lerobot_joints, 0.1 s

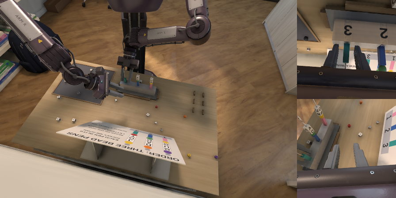R joints 86 57 -117 101 -24 28 -130, 465 -105 228, 0 77 -64, 100 0 0, 28. L joints 63 6 -120 109 -41 -79 149, 324 -83 138, 67 -24 -71, 34 94 0, 32. Torso joints 737. Base. Camera 835 -51 786, -49 11 -86, 12 99 5
{"right_j1.pos": 86.1, "right_j2.pos": 56.8, "right_j3.pos": -116.7, "right_j4.pos": 100.7, "right_j5.pos": -24.4, "right_j6.pos": 28.3, "right_j7.pos": -130.4, "right_grip.pos": 26, "left_j1.pos": 63.2, "left_j2.pos": 5.8, "left_j3.pos": -119.8, "left_j4.pos": 109.0, "left_j5.pos": -40.7, "left_j6.pos": -79.5, "left_j7.pos": 148.8, "left_grip.pos": 29, "t1.pos": 737.2, "forward.pos": 0.0, "left.pos": 0.0, "turn_left.pos": 0.0}

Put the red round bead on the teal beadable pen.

{"right_j1.pos": 86.2, "right_j2.pos": 55.2, "right_j3.pos": -116.7, "right_j4.pos": 100.2, "right_j5.pos": -25.1, "right_j6.pos": 27.7, "right_j7.pos": -129.9, "right_grip.pos": 26, "left_j1.pos": 62.3, "left_j2.pos": 6.3, "left_j3.pos": -119.3, "left_j4.pos": 109.8, "left_j5.pos": -41.2, "left_j6.pos": -80.6, "left_j7.pos": 148.5, "left_grip.pos": 29, "t1.pos": 737.2, "forward.pos": 0.1, "left.pos": 0.1, "turn_left.pos": 0.0}
